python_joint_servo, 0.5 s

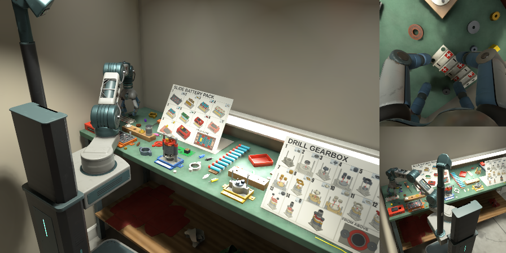R joints -33 0 46 64 0 70 -50, 615 357 68, 0 0 -100, 13 99 0, 69, tips 0 -42 158, 47 0 158, 0 45 158, -49 0 158. Torso joints 577. Base. Camera -673 -970 791, 76 51 -41, 56 -83 1
arm.servo_j([-0.571, -0.001, 0.799, 1.125, 0.000, 1.219, -0.872])
arm.gripper.move(0.069)
arm.move_thumb(0.000, -0.042, 0.158)
arm.move_index(0.047, 0.000, 0.158)
arm.move_middle(0.000, 0.045, 0.158)
arm.move_ring(-0.049, 0.000, 0.158)
torso.move(0.577)
base.move(0.000, 0.000, 0.000)

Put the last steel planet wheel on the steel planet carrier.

arm.servo_j([-0.585, -0.006, 0.767, 1.176, 0.001, 1.201, -0.839])
arm.gripper.move(0.025)
arm.move_thumb(0.000, -0.022, 0.158)
arm.move_index(0.023, 0.000, 0.157)
arm.move_middle(0.000, 0.022, 0.157)
arm.move_ring(-0.023, 0.000, 0.158)
